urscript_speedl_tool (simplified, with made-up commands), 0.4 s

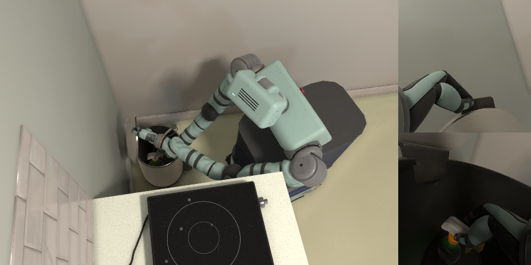R -206 1735 738, -38 90 -22, -33 9 94, 18, tips 12 25 104, 14 56 105, 3 55 105. L -251 1356 710, -62 43 65, 72 65 25, 0, tips 13 -30 104, 15 -36 103, 2 -41 105. Camera 1976, 2 89 45, 100 -2 0

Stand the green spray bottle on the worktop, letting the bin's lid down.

right: speedl(in_tool([0.014, -0.003, -0.035, 0.06, -0.01, -0.13]), a=5)
right: rq_move(246)
right: set_thumb([0.000, 0.000, 0.000])
right: set_index([0.000, 0.000, 0.000])
right: set_middle([0.000, 0.000, 0.000])
left: speedl(in_tool([0.000, 0.000, 0.000, 0.00, 0.00, 0.00]), a=5)
left: rq_move(255)
left: set_thumb([-0.002, 0.001, 0.000])
left: set_index([0.000, 0.000, 0.000])
left: set_middle([0.000, 0.000, 0.000])
